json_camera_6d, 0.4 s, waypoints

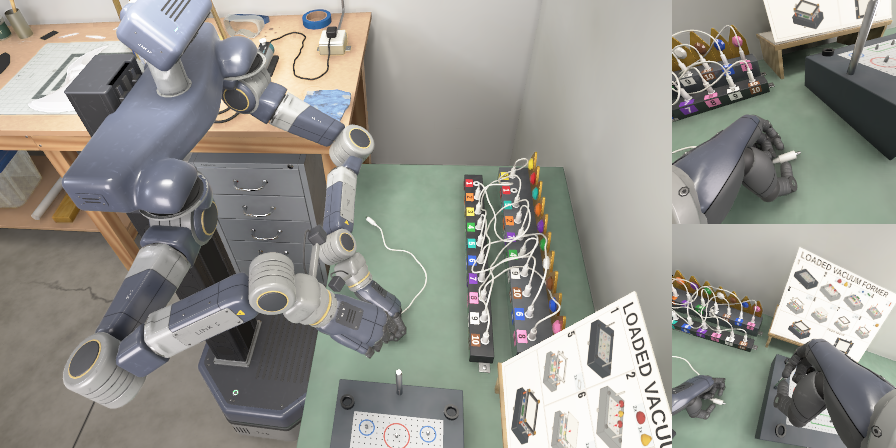R 59 183 868, 19 44 88, 94 18 -29, 0, tips 18 36 106, 18 57 108, 6 44 75, -10 40 66, -22 39 60. L 102 263 1137, -2 94 33, -97 -11 24, 10, tips 17 -29 106, 18 -65 108, 7 -43 74, -10 -40 66, -21 -39 59. Base. Camera 1032, -11 -66 -74
{"right": {"position": [0.059, 0.183, 0.868], "rotation": [0.286, -0.878, 0.383, 0.939, 0.178, -0.294], "gripper": 0.000, "thumb": [0.018, 0.036, 0.106], "index": [0.018, 0.057, 0.108], "middle": [0.006, 0.044, 0.075], "ring": [-0.010, 0.040, 0.066], "little": [-0.022, 0.039, 0.060]}, "left": {"position": [0.102, 0.263, 1.137], "rotation": [-0.260, 0.317, -0.912, -0.965, -0.109, 0.237], "gripper": 0.010, "thumb": [0.017, -0.029, 0.106], "index": [0.018, -0.065, 0.108], "middle": [0.007, -0.043, 0.074], "ring": [-0.010, -0.040, 0.066], "little": [-0.021, -0.039, 0.059]}, "base": [0.000, 0.000, 0.000]}

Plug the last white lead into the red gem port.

{"right": {"position": [0.059, 0.183, 0.868], "rotation": [0.286, -0.878, 0.383, 0.939, 0.178, -0.294], "gripper": 0.000, "thumb": [0.018, 0.036, 0.106], "index": [0.018, 0.057, 0.108], "middle": [0.007, 0.043, 0.074], "ring": [-0.010, 0.040, 0.065], "little": [-0.021, 0.039, 0.060]}, "left": {"position": [0.102, 0.265, 1.140], "rotation": [-0.260, 0.317, -0.912, -0.965, -0.108, 0.237], "gripper": 0.003, "thumb": [0.017, -0.033, 0.106], "index": [0.018, -0.057, 0.108], "middle": [0.007, -0.043, 0.074], "ring": [-0.010, -0.040, 0.065], "little": [-0.021, -0.039, 0.059]}, "base": [0.000, 0.000, 0.000]}
